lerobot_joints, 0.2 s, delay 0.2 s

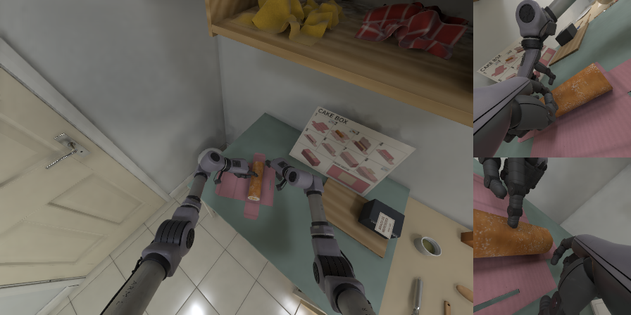R joints 21 11 70 -148 49 137, 628 -201 30, 21 -5 -98, 87 47 16, 33, tips 16 13 111, 24 79 112, 5 44 74, -11 40 66, -27 38 60. L joints 40 -7 35 -132 69 80, 595 -41 46, 12 -24 -96, -4 97 -25, 0, tips 32 -78 94, 26 -110 121, 5 -40 64, -11 -38 59, -27 -36 55. Torso joints 566. Base. Head 0 57. Camera 230 0 786, 54 0 -84, 0 -100 0
{"right_j1.pos": 21.3, "right_j2.pos": 10.6, "right_j3.pos": 69.5, "right_j4.pos": -147.6, "right_j5.pos": 48.7, "right_j6.pos": 137.3, "right_grip.pos": 35, "right_thumb_x.pos": 15.6, "right_thumb_y.pos": 13.3, "right_thumb_z.pos": 111.2, "right_index_x.pos": 23.8, "right_index_y.pos": 79.5, "right_index_z.pos": 112.0, "right_middle_x.pos": 5.0, "right_middle_y.pos": 43.5, "right_middle_z.pos": 74.2, "right_ring_x.pos": -11.3, "right_ring_y.pos": 40.0, "right_ring_z.pos": 66.1, "right_little_x.pos": -27.0, "right_little_y.pos": 37.5, "right_little_z.pos": 59.9, "left_j1.pos": 40.3, "left_j2.pos": -7.2, "left_j3.pos": 34.8, "left_j4.pos": -131.6, "left_j5.pos": 69.4, "left_j6.pos": 79.7, "left_grip.pos": 0, "left_thumb_x.pos": 32.3, "left_thumb_y.pos": -77.7, "left_thumb_z.pos": 94.1, "left_index_x.pos": 26.5, "left_index_y.pos": -110.2, "left_index_z.pos": 121.3, "left_middle_x.pos": 5.0, "left_middle_y.pos": -40.0, "left_middle_z.pos": 63.7, "left_ring_x.pos": -11.2, "left_ring_y.pos": -37.6, "left_ring_z.pos": 58.9, "left_little_x.pos": -26.8, "left_little_y.pos": -36.0, "left_little_z.pos": 54.6, "t1.pos": 566.4, "forward.pos": 0.0, "left.pos": 0.0, "turn_left.pos": 0.0, "pan.pos": -0.1, "tilt.pos": 57.3}

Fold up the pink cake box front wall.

{"right_j1.pos": 22.4, "right_j2.pos": 10.2, "right_j3.pos": 64.9, "right_j4.pos": -148.8, "right_j5.pos": 48.2, "right_j6.pos": 136.4, "right_grip.pos": 34, "right_thumb_x.pos": 15.4, "right_thumb_y.pos": 13.2, "right_thumb_z.pos": 110.4, "right_index_x.pos": 23.7, "right_index_y.pos": 79.5, "right_index_z.pos": 111.9, "right_middle_x.pos": 5.0, "right_middle_y.pos": 43.5, "right_middle_z.pos": 73.6, "right_ring_x.pos": -11.3, "right_ring_y.pos": 40.0, "right_ring_z.pos": 65.5, "right_little_x.pos": -27.0, "right_little_y.pos": 37.5, "right_little_z.pos": 60.0, "left_j1.pos": 40.0, "left_j2.pos": -7.3, "left_j3.pos": 35.0, "left_j4.pos": -133.3, "left_j5.pos": 69.2, "left_j6.pos": 80.1, "left_grip.pos": 0, "left_thumb_x.pos": 32.6, "left_thumb_y.pos": -78.0, "left_thumb_z.pos": 94.6, "left_index_x.pos": 25.5, "left_index_y.pos": -98.8, "left_index_z.pos": 124.6, "left_middle_x.pos": 5.0, "left_middle_y.pos": -40.0, "left_middle_z.pos": 63.7, "left_ring_x.pos": -11.4, "left_ring_y.pos": -37.7, "left_ring_z.pos": 58.8, "left_little_x.pos": -26.9, "left_little_y.pos": -35.9, "left_little_z.pos": 55.0, "t1.pos": 566.0, "forward.pos": 0.2, "left.pos": 0.0, "turn_left.pos": 0.0, "pan.pos": -0.1, "tilt.pos": 57.3}
